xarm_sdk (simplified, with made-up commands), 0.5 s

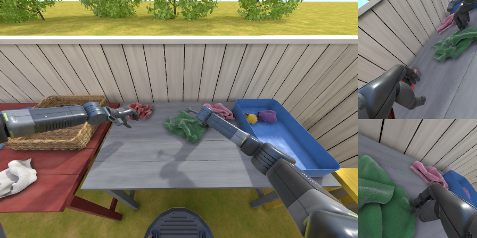R 620 -171 798, 4 -2 -100, 85 -52 4, 0, tips 15 38 124, 23 51 126, 4 51 126, -13 47 121, -28 49 109. L 558 262 891, 15 -8 -99, -87 46 -17, 40, tips 15 -19 125, 21 -74 126, 4 -75 126, -12 -75 122, -28 -77 109. Base. Head 0 43. Camera 94 2 1387, 70 0 -71, 0 -100 0
right.set_servo_cartesian([620.1, -171.3, 798.0, 177.7, -0.2, 58.7])
right.set_gripper_position(0)
right.move_thumb(15.0, 38.2, 124.1)
right.move_index(22.7, 51.5, 126.0)
right.move_middle(3.9, 50.7, 125.6)
right.move_ring(-12.7, 47.1, 121.2)
right.move_little(-28.0, 48.7, 109.4)
left.set_servo_cartesian([557.8, 261.6, 891.3, -170.1, 0.0, -117.9])
left.set_gripper_position(357)
left.move_thumb(15.2, -19.2, 124.7)
left.move_index(21.1, -74.3, 125.6)
left.move_middle(3.9, -74.8, 125.7)
left.move_ring(-12.2, -75.0, 122.0)
left.move_little(-27.5, -76.9, 109.5)
base.move(0.0, 0.0, 0.0)
head.move(0.0, 43.0)

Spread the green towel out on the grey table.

right.set_servo_cartesian([611.8, -175.3, 810.2, 178.1, 0.2, 61.9])
right.move_thumb(19.6, 71.9, 105.8)
right.move_index(19.0, 31.2, 115.8)
right.move_middle(4.8, 40.7, 119.7)
right.move_ring(-12.7, 47.4, 121.1)
right.move_little(-28.0, 49.3, 109.4)
left.set_servo_cartesian([560.1, 251.7, 892.9, -170.1, 0.0, -118.4])
left.set_gripper_position(207)
left.move_thumb(15.8, -28.5, 123.2)
left.move_index(21.1, -69.0, 124.6)
left.move_middle(3.9, -70.2, 125.1)
left.move_ring(-12.2, -71.0, 122.0)
left.move_little(-27.5, -72.9, 109.4)
base.move(0.0, -0.1, 0.0)
